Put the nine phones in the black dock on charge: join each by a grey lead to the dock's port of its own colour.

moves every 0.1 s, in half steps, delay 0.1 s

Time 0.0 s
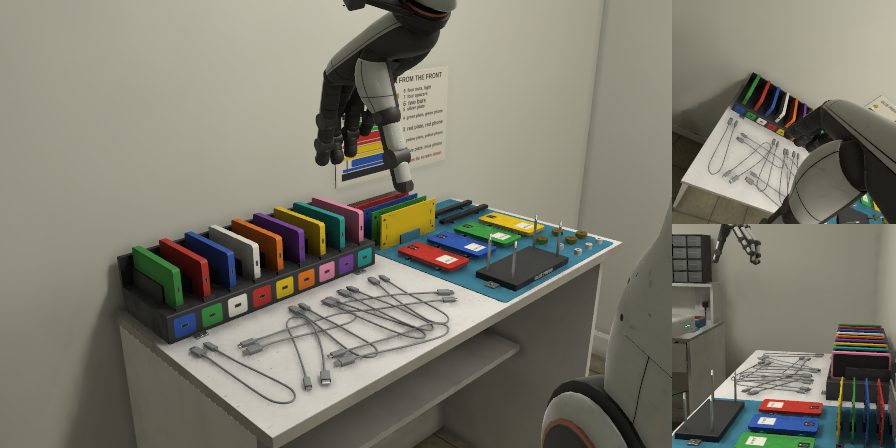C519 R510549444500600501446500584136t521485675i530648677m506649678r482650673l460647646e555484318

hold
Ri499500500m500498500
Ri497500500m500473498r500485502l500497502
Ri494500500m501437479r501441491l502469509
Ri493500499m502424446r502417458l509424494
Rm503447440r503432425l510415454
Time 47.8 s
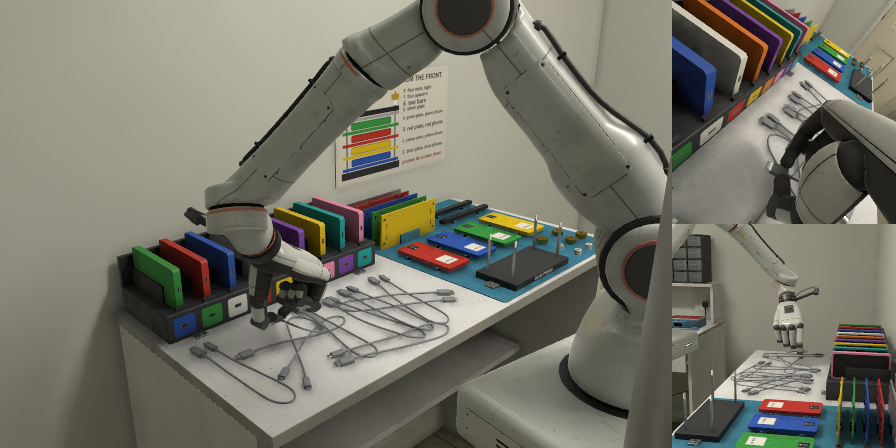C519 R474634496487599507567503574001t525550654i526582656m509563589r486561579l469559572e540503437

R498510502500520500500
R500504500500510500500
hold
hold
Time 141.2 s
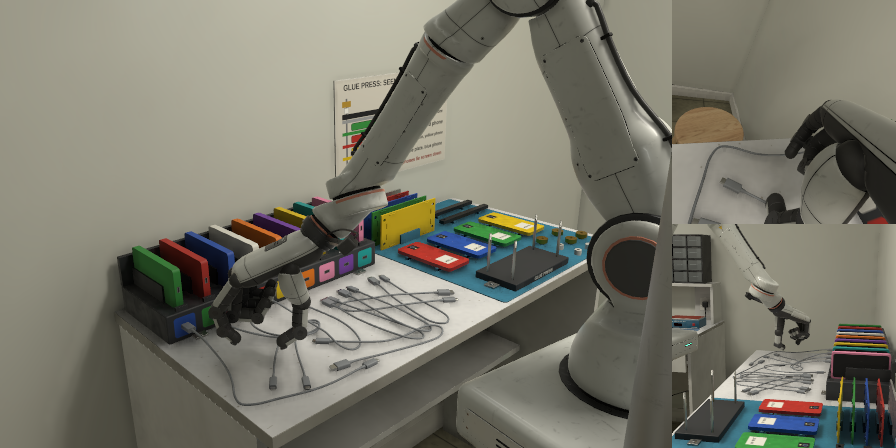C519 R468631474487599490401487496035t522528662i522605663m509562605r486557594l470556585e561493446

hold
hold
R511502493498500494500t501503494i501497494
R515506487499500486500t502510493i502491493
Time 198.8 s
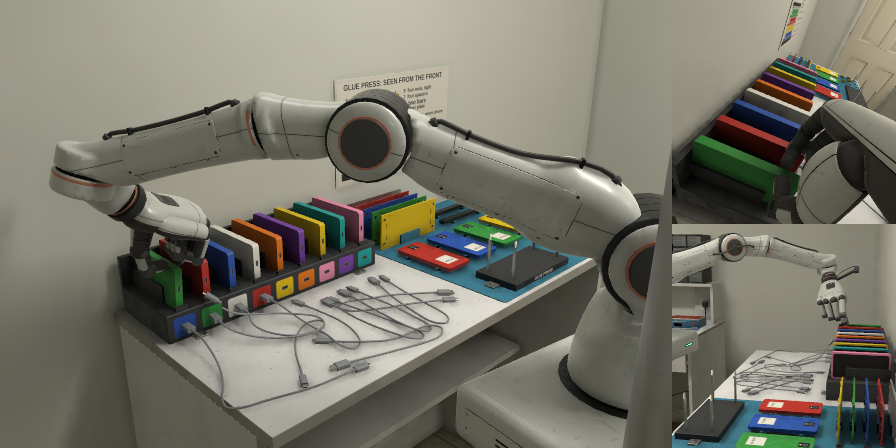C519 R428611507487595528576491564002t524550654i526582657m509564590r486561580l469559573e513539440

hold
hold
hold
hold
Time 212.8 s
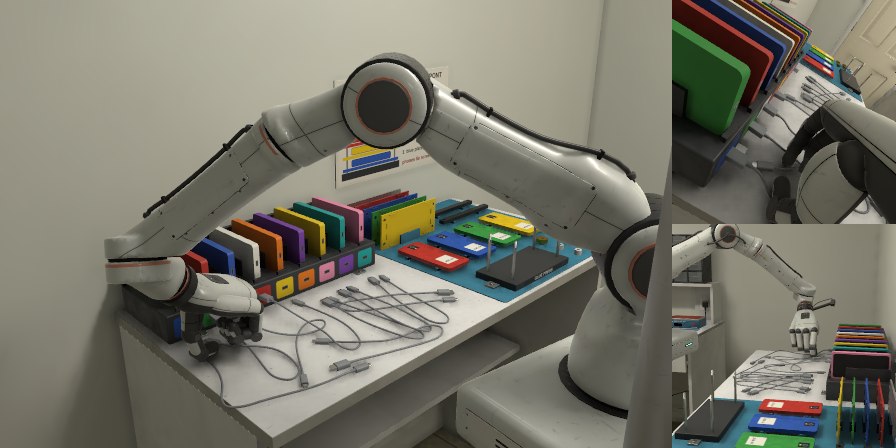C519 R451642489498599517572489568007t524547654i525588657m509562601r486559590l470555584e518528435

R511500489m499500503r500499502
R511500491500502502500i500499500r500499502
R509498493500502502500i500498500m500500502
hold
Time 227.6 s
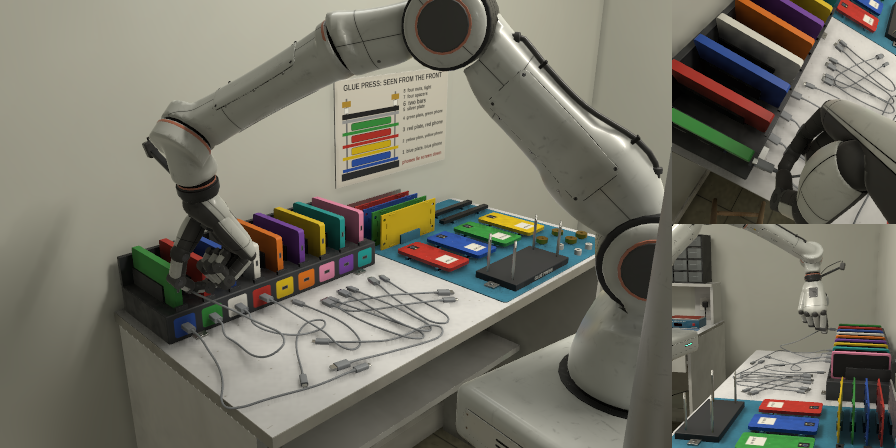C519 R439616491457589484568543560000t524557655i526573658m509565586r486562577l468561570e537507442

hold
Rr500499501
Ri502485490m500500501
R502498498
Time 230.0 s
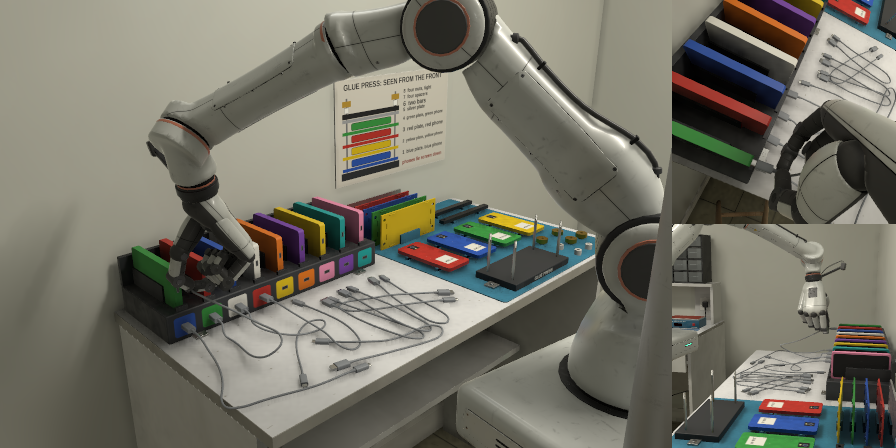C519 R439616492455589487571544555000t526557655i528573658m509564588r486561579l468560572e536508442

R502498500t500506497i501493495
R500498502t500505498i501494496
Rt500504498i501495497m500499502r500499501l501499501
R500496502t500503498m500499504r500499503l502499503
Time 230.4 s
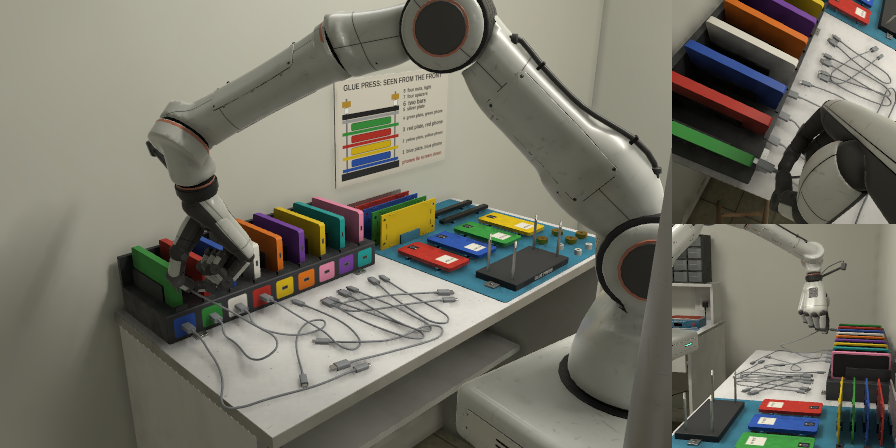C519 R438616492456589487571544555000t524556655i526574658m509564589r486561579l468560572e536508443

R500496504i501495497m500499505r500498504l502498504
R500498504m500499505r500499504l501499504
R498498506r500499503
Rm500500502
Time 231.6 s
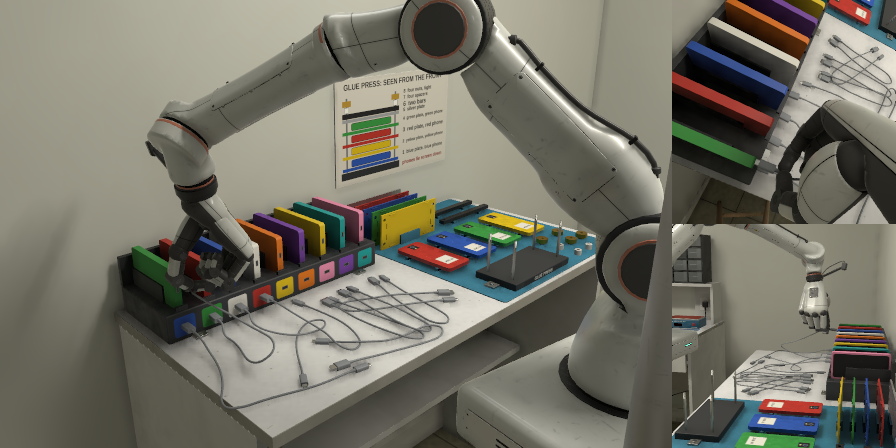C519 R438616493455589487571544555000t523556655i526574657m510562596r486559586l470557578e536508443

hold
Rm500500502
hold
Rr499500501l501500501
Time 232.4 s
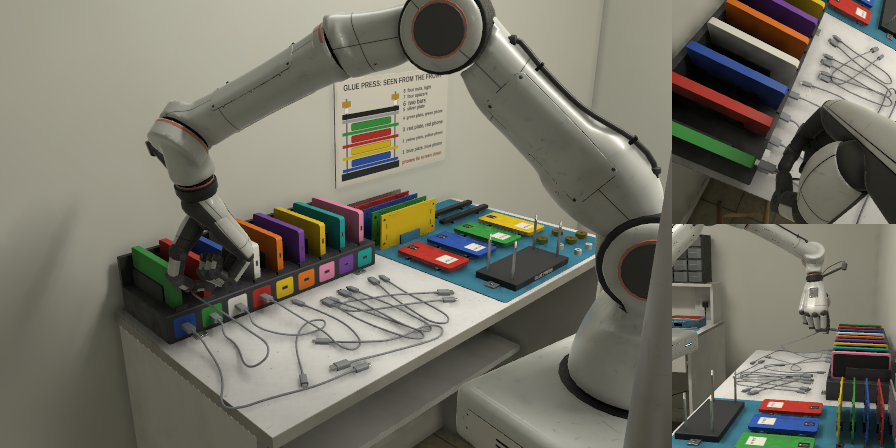C519 R438616493455589487571544555000t523556655i527574658m509562598r486558588l470557580e536508443

hold
hold
hold
R502500500r500500501
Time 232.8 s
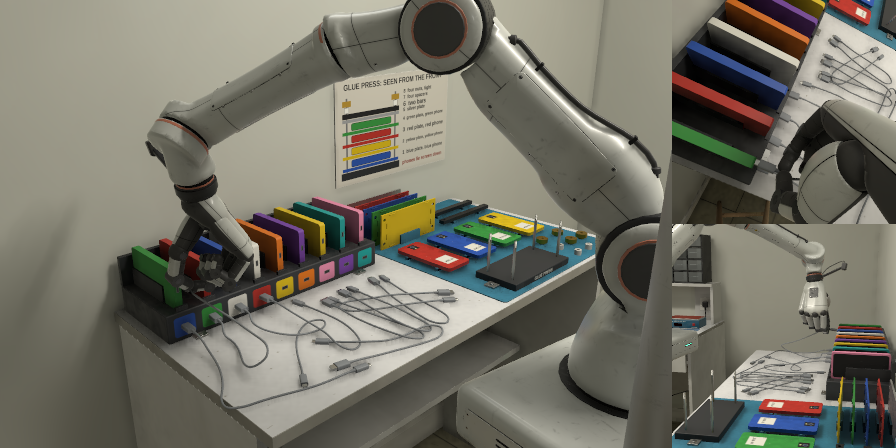C519 R438616493455589487571544555000t523556655i527574658m509562599r486558588l470557580e536508443

R502502500
R502504502
hold
R500500502
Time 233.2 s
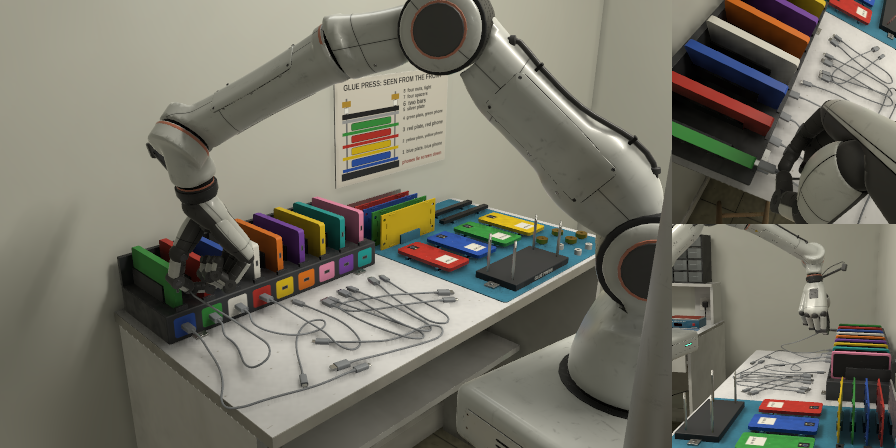C519 R438617493456589487571544555000t523556655i527574658m509562599r486558588l470557580e535509443

R498498504
R498498506
R498496506
R498496506
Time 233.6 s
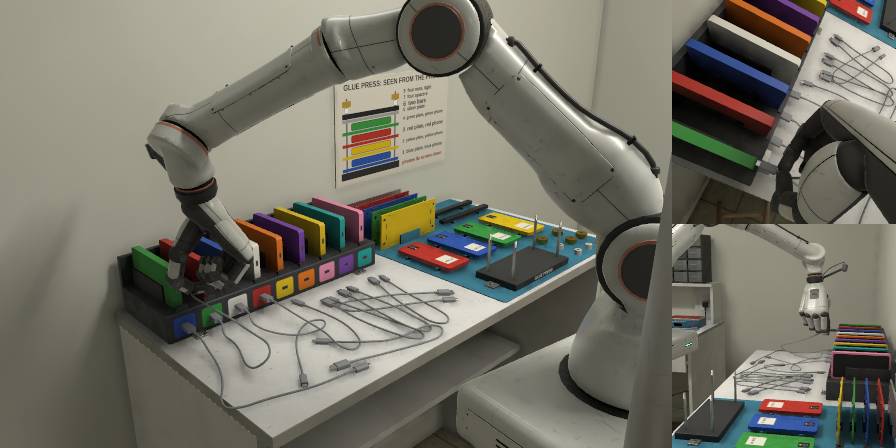C519 R438618493456589487571544555000t523556655i527574657m509562599r486558588l470557580e535509443

R498496506
R502498500
hold
hold
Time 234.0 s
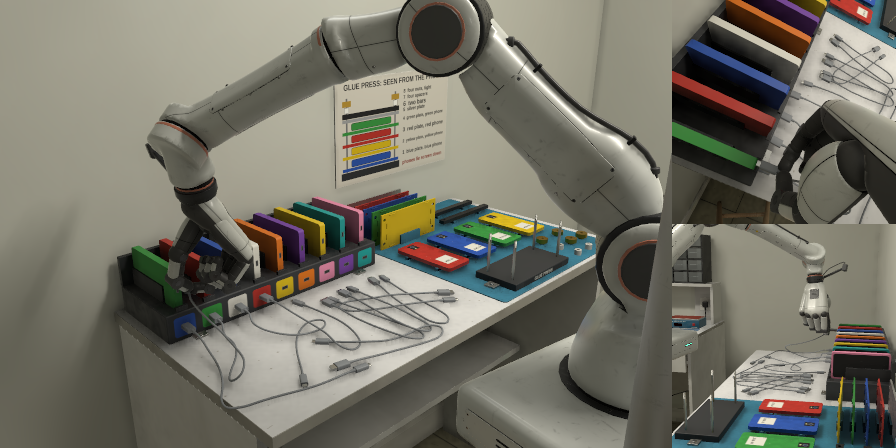C519 R438617493455589487571544555000t523556655i527574657m509562599r486558588l470557580e535509443

hold
hold
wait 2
R500496502
R498496504
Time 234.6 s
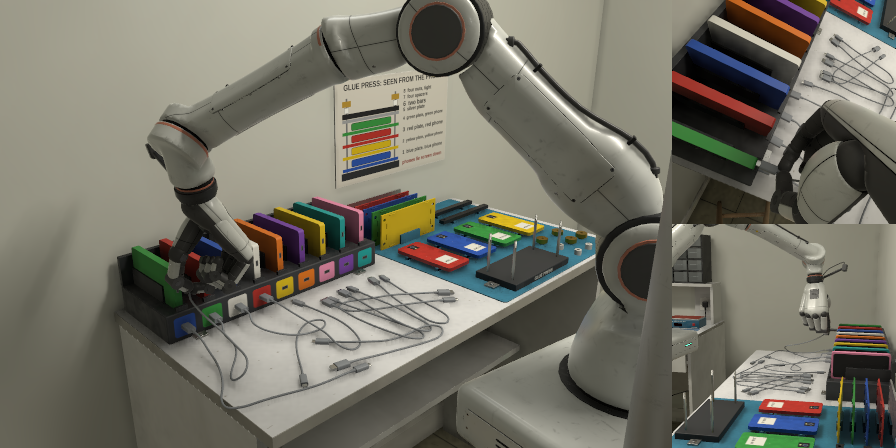C519 R438618493456589487571544555000t523556655i527574657m509562599r486558588l470557580e535509443

R498496506
R498498506
R498498506
R495496508
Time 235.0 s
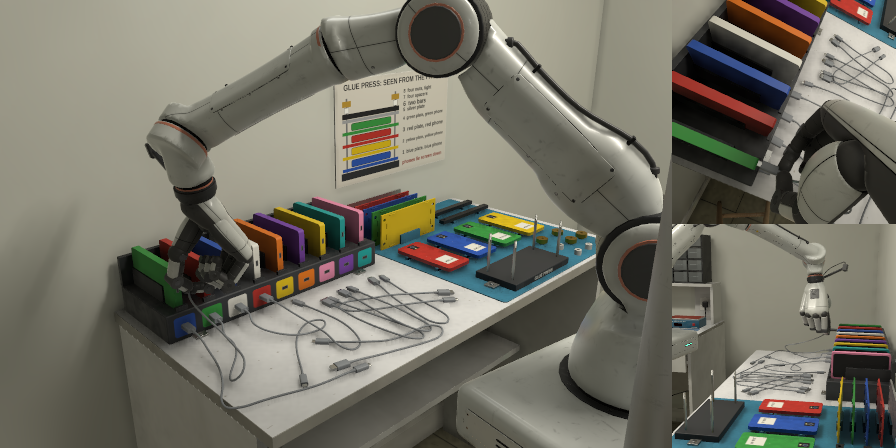C519 R438617493456589487571544555000t523556655i527574657m509562599r486558588l470557580e535509443

hold
hold
hold
hold
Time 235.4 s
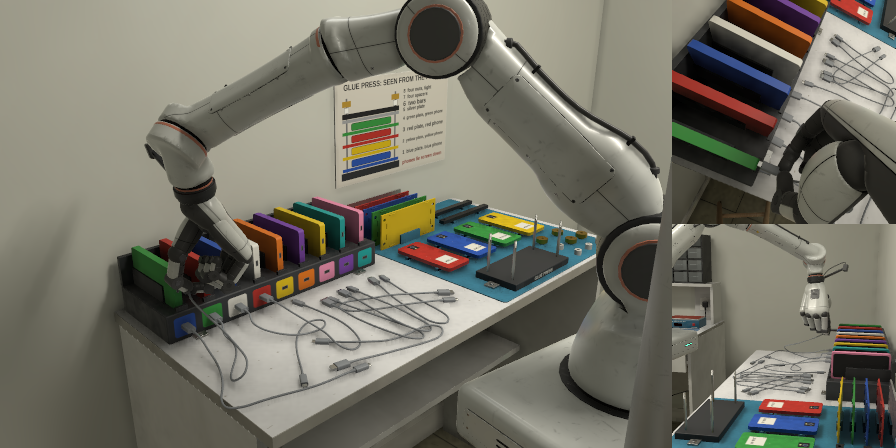C519 R438618493456589487572544554000t522556655i527574658m509562599r486558588l470557580e534510443

R498496506
hold
hold
hold
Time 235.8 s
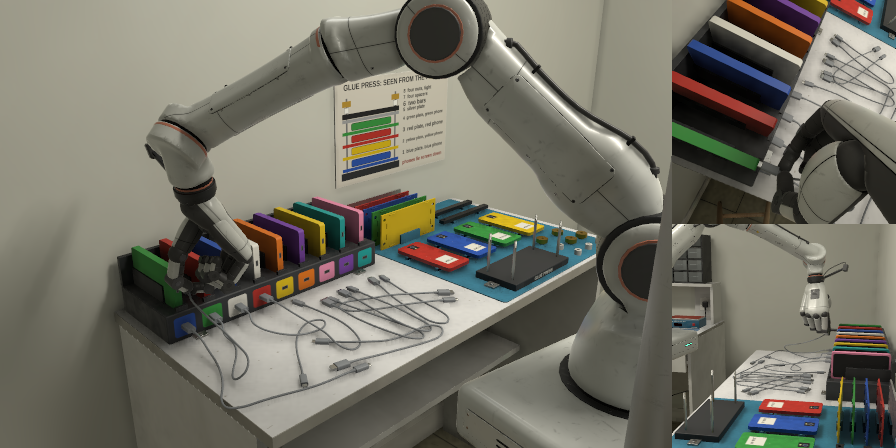C519 R438618493456589487571544554000t522556655i527574658m509562599r486558588l470557580e534510444

Rt504510495i502489494
Rt505521489i504480487m500500499r500500498l500500499
Rt507530481i506472478m500500496r500501496l500501497
hold
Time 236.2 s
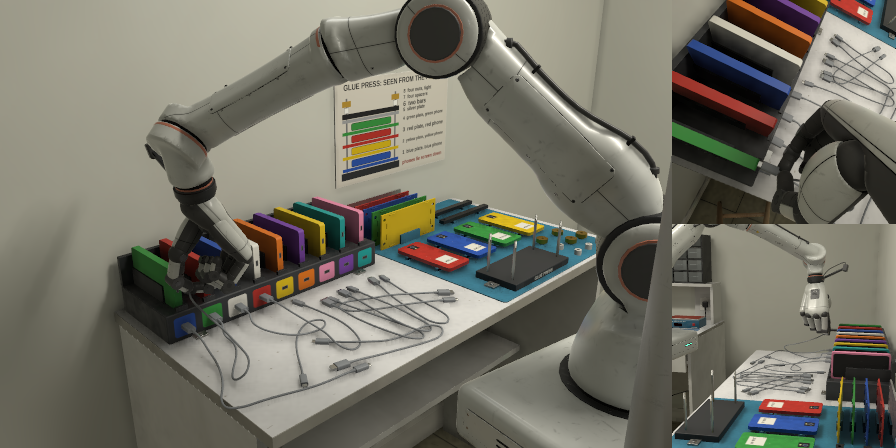C519 R438618493456589487572544554000t522557655i527573657m509562599r486558588l470557580e534510444

R500494504m500500496r500501496l501501497
R502496500i506472479m500500496r500501496l501501497
R506496495m500500496r500501496l500501497
R511498489m500501497l500501497
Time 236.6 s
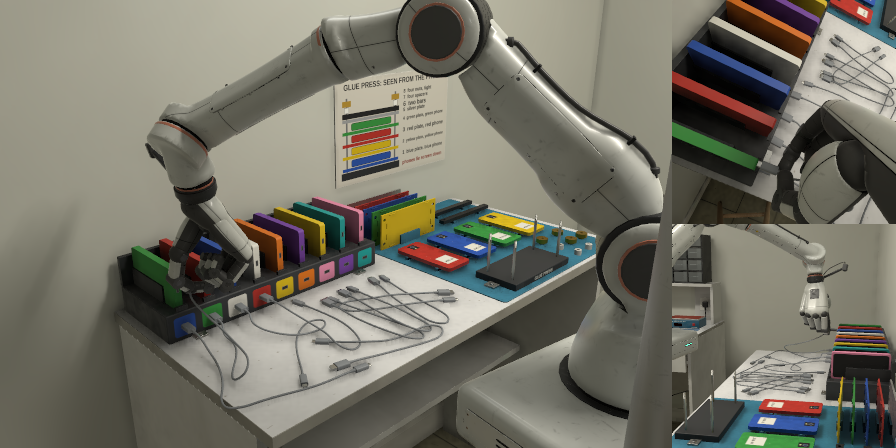C519 R438617493455589487571544555000t522558655i527573657m510562593r486559583l470558575e535509443

R520498482m500502498r500502498
R524498476t506525485i505476482m500502498r499502498l500501498
R517496483t505521487i504479485m500501496r499501497l500501498
R509498493500500498500t504517490i503483488m500501496r499501497l500501498
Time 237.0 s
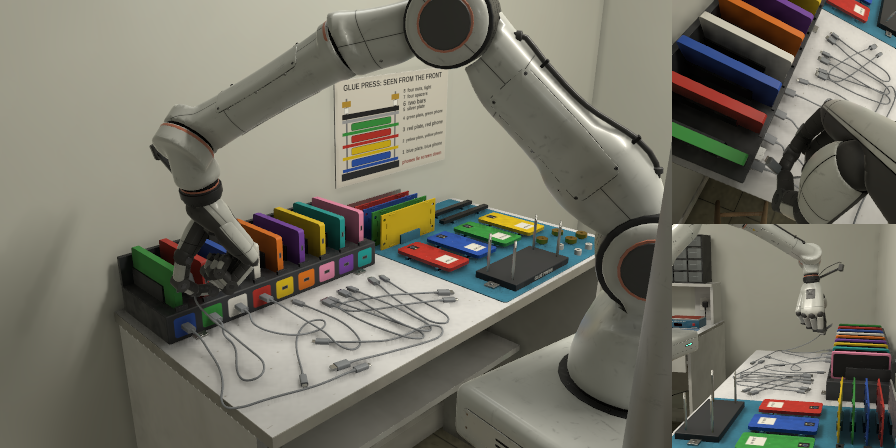C519 R441617490455588487571544555000t522558655i527573657m510564590r486561580l469559572e538506441

Rt504514493i503486491m500501498
R502498500m500500501r500501500l501500501
Rr500500501
Rt504514492
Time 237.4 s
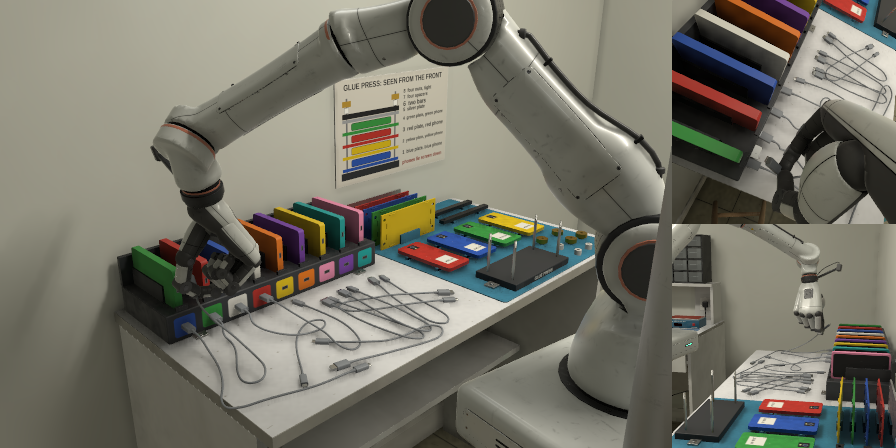C519 R441617489456589487572543555000t522557655i526573658m510564587r485562578l468560571e538506441

Rm500500501
R502496500
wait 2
Rl501499501
hold
R506492496502502498500t504511494i503488492
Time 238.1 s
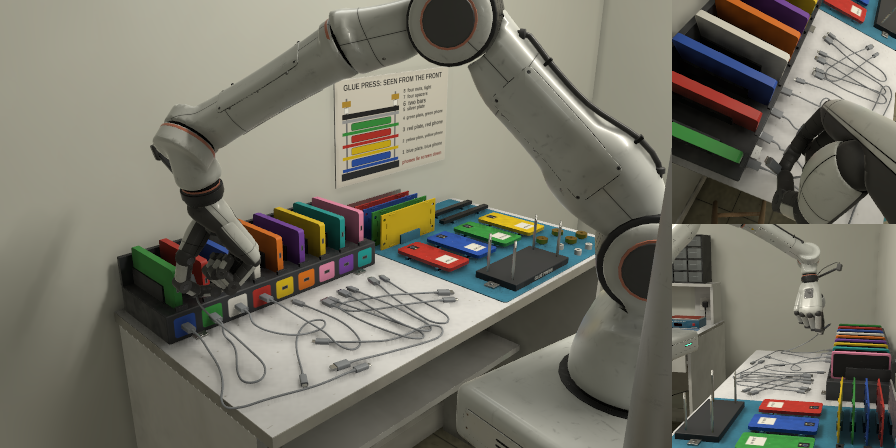C519 R441617489456589487572543555000t522557655i526573658m510564588r485561579l469560572e538506441

R515486493507504493500t503509495i502490494
R529490490511504485500t503508496i501491495
R545508492516506477500i501492495
R556530497516508473500i502491495
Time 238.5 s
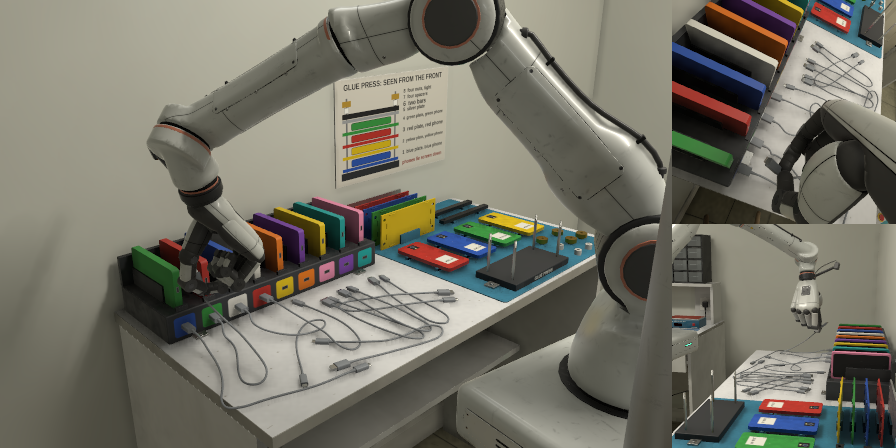C519 R446616488463593493576534555000t522557655i527573658m510564588r485561579l469559572e538505439

R562550501517510469500
R560562503516510471500i501491494
R558572499517510469500t503509495i501490494
R546566496514508473500t503508496i501492495
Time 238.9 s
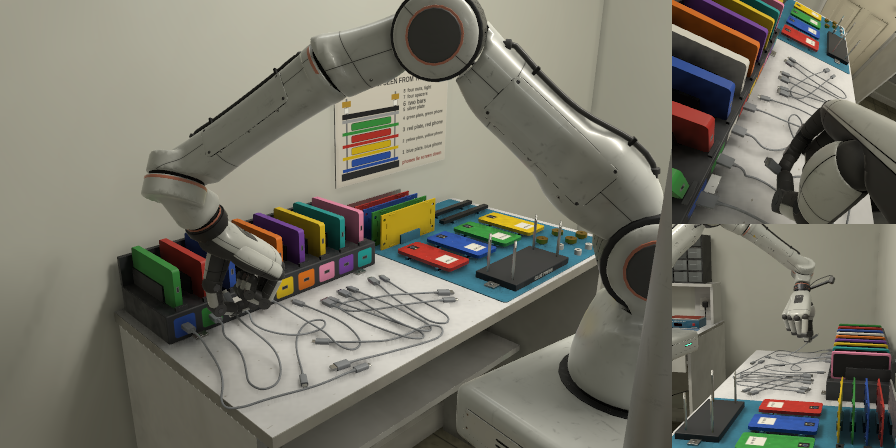C519 R459628489483598507585511552000t522557655i527573658m510564588r485561579l469559572e532510438

R531550492514506479500i502491495
R519534489509504487500i502492495
R515528485t503505498i501494497
R511524487i501495497m500499502r500499501
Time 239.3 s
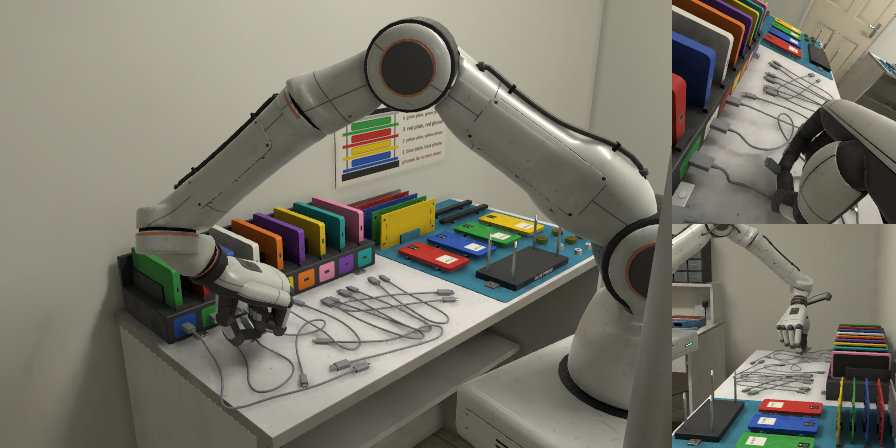C519 R466638488497599515587495549000t522557655i527573658m510564588r485561579l469559572e525518437

R509518489r500499502l501500502
R507512493m500499503l501499502
R504504496
Rr500500501
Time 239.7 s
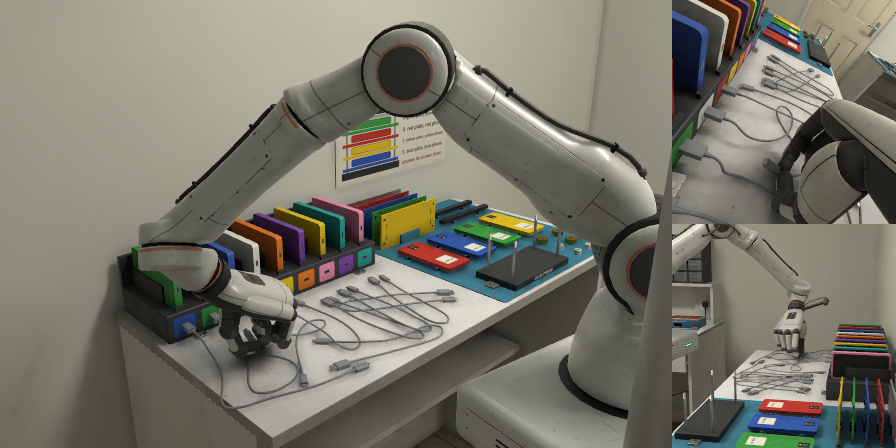C519 R467642486497599515587495549000t522556655i527573658m510563591r486560581l469559574e524519436

Rl501500501
hold
Rt502503498i500497497m499500502r500499501l501500501
R502500498t502497499i499505498m499499506r500497504l501499502
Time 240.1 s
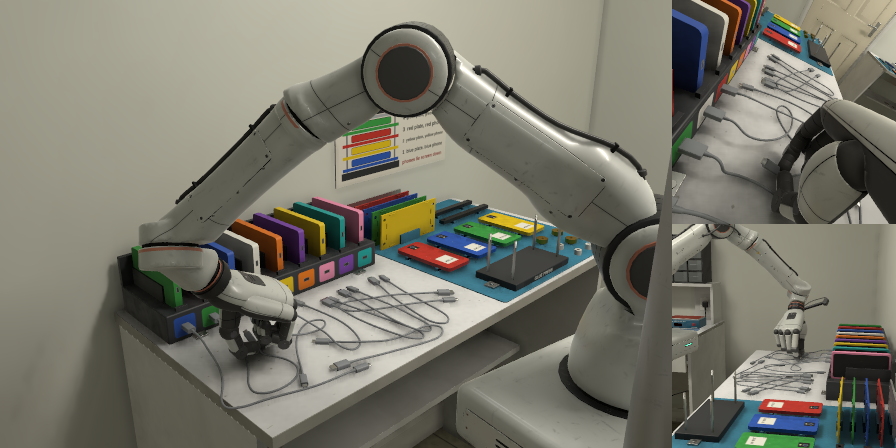C519 R467642486497599515587495549000t522556655i527573658m510563592r486560582l469558575e524519436

Rt502489499i498514499m500498510r500499506l501498508
R502500500t502487500i498516500m500500506r500499506
Rm500500503l500499505
R500500502m500500503r500500503l500500503
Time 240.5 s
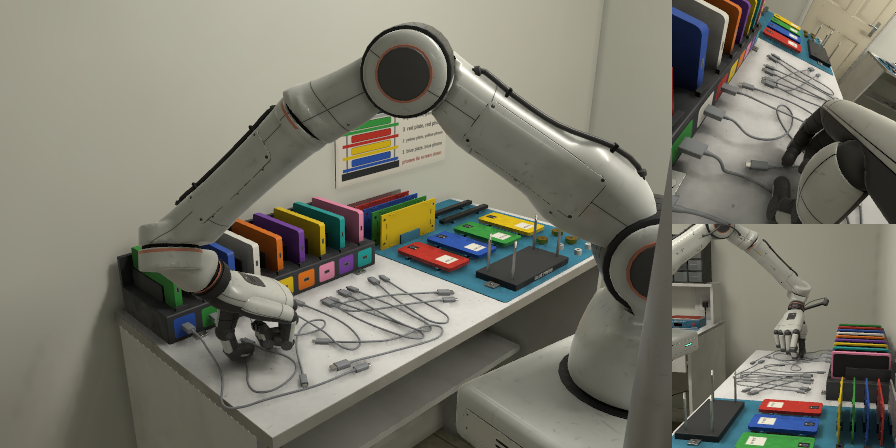C519 R467642486497599515587495549009t524545655i525588657m509562601r486558589l470556582e524520436

R498498504m500500503r500500503l500500502
R498498506m500500503r500500503
R495496508m500501503r500499502
R495498510r500499502
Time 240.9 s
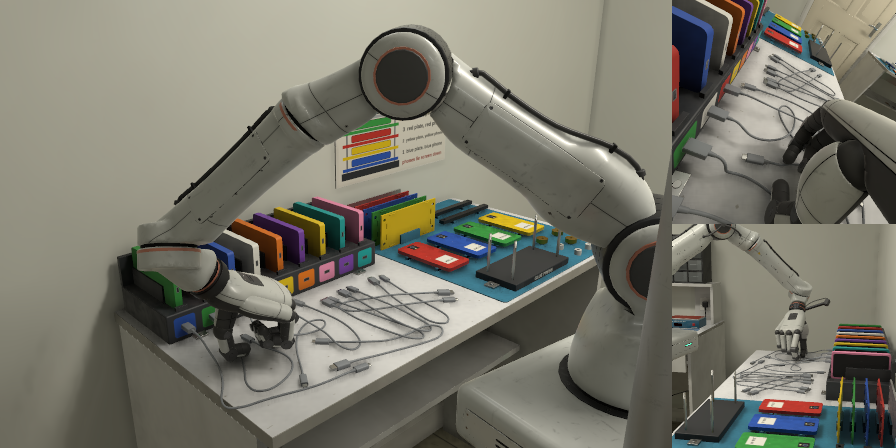C519 R466642487497599515587495549012t524543655i525591657m509561604r486558593l469556584e523520437

R495498508
hold
hold
hold
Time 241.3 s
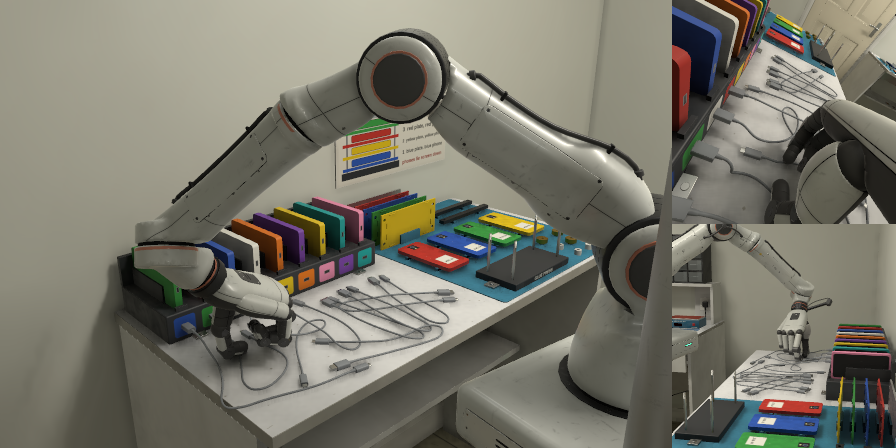C519 R465642488497599515587495549012t524543655i525591657m509562606r486557594l469556584e523521437

hold
hold
hold
hold
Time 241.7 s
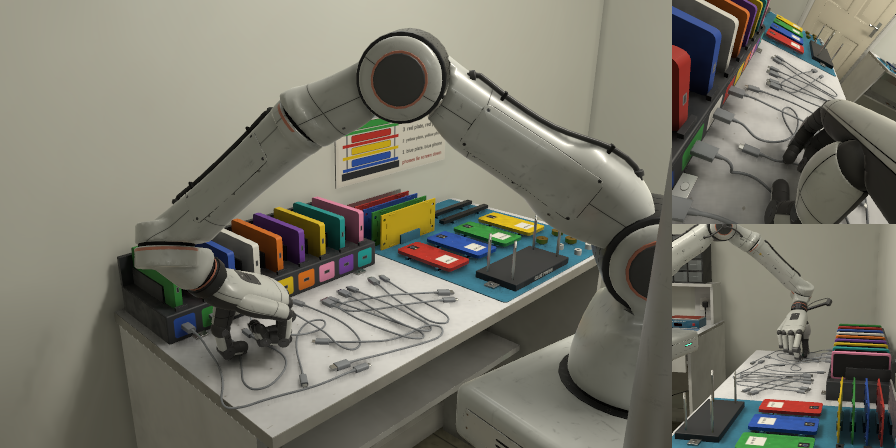C519 R465642488497599515587495549012t524543655i525591657m509562606r486557594l469556584e523521437

hold
R502492500i500499500
R504486500t501507497i501493497m500500498r500500498l501500499
R507488507498492498500t501514495i502486494m500499495r500500496l501501496
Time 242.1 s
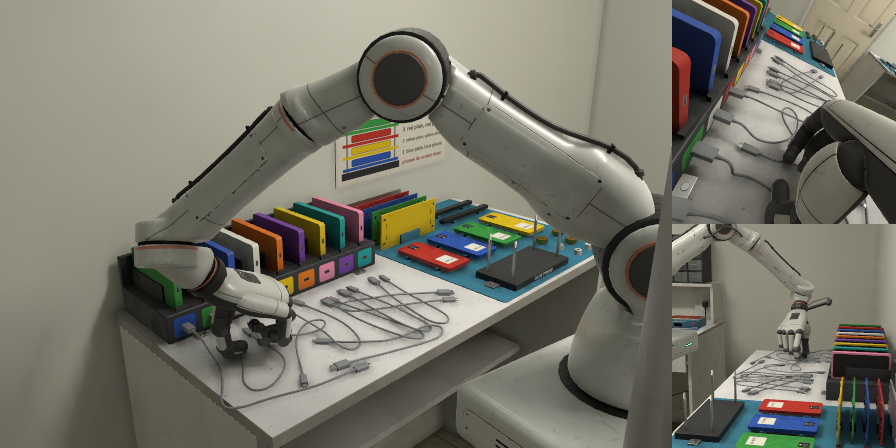C519 R465642488497599515587495549012t524543655i525590657m509562606r486557594l469556584e523521437

R511494513498484496500t502518493i503483492r500500496
R511500515498482496500t499496502i499502502m499500502r500500502l500499502
R511504513496484498500t499490505i498510506m500500503r500500503
R507506509498490500500m500500503l500500502
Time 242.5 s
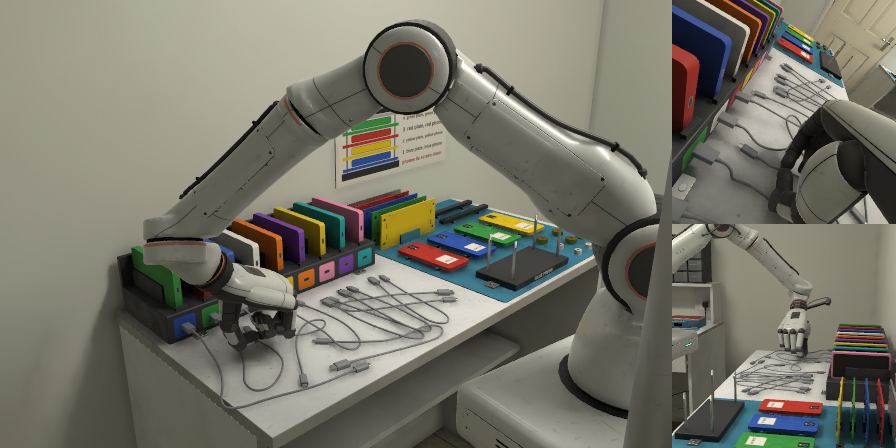C519 R467641491498599513581494558000t525553652i526580653m509561603r486557592l470556583e524519438

R504506504500496500500m500500502r500500501l500500501
R497504508
R493500515
R488498519
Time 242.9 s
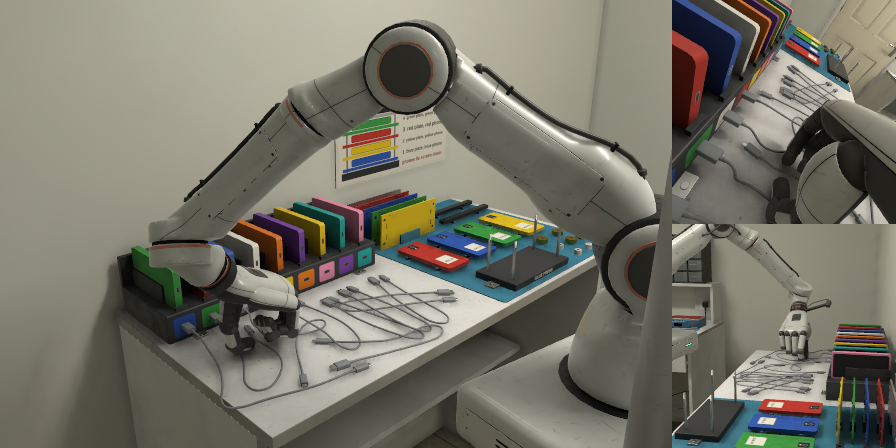C519 R466643493498599512579494561007t524546655i525587657m509561606r486557594l469555585e525519438

R488498519
R488498521
R488498521
R488500519
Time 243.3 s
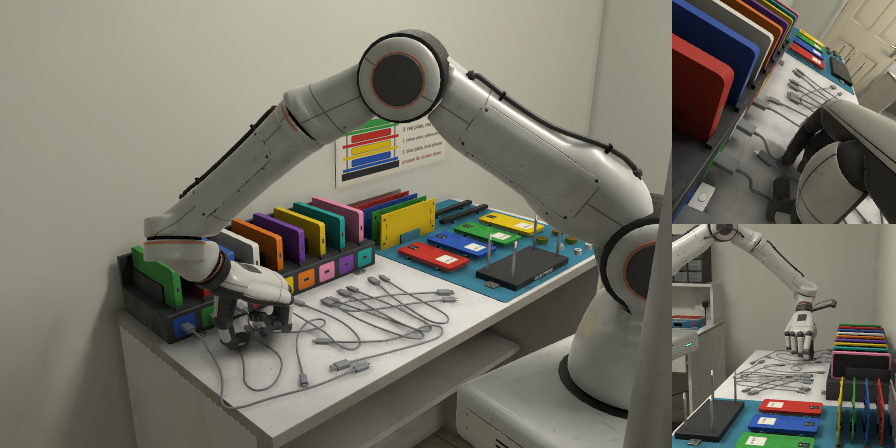C519 R463643497498599512579494561008t524546655i525588657m509561606r486557594l469555585e523522441

R489498517i500500499
R493498511
hold
hold
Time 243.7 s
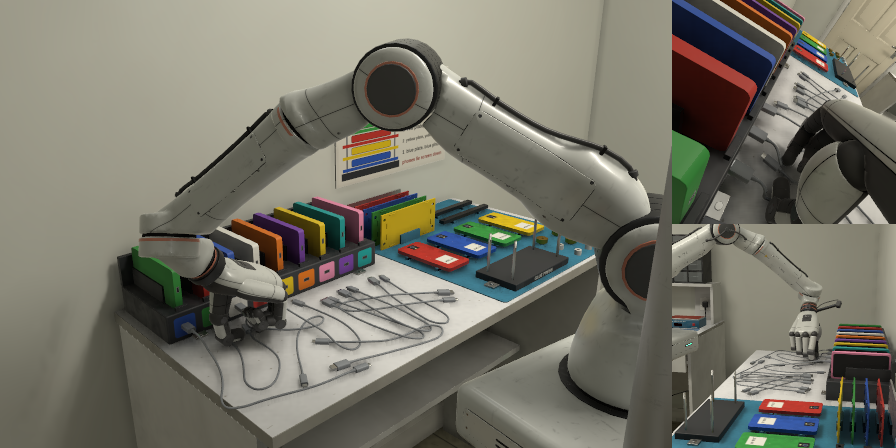C519 R461643500498599512579494561008t524546655i525588656m509561606r486557594l469555585e522525442

hold
hold
R507498493
R513498485
R516498481
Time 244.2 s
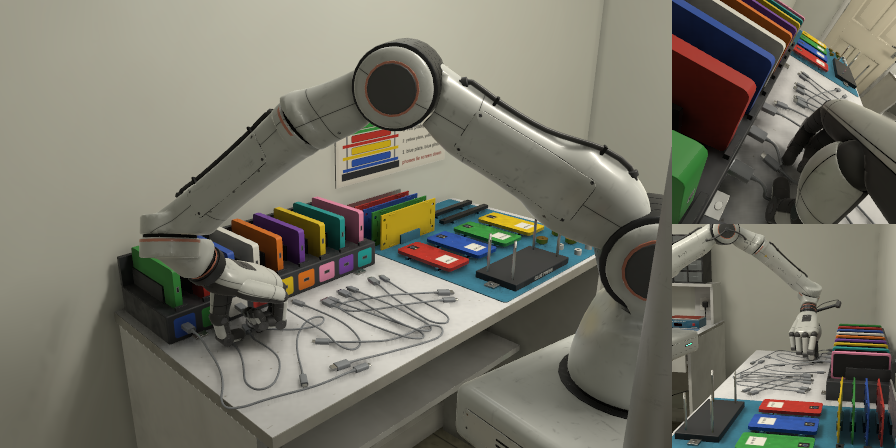C519 R461643500498599512579494561008t525546655i525588656m509561606r486557594l469555585e522524442

R516498481
R511498483
R509498485
R507498493
